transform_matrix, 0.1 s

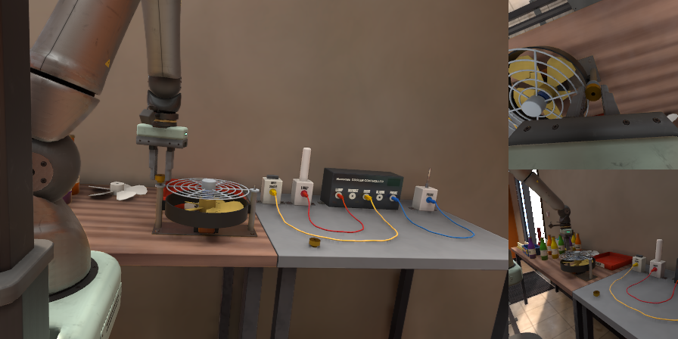R 405 -138 938, -1 0 -100, 23 97 0, 25. Base. Camera -460 -207 1130, 97 -18 -18, -17 -98 9
matrix: -0.973 0.230 -0.005 0.405 0.230 0.973 -0.001 -0.138 0.005 -0.002 -1.000 0.938; gripper: 0.025
base: 0.000 0.000 0.000

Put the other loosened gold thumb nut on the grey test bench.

matrix: -0.974 0.227 -0.005 0.405 0.227 0.974 -0.002 -0.138 0.004 -0.003 -1.000 0.938; gripper: 0.000
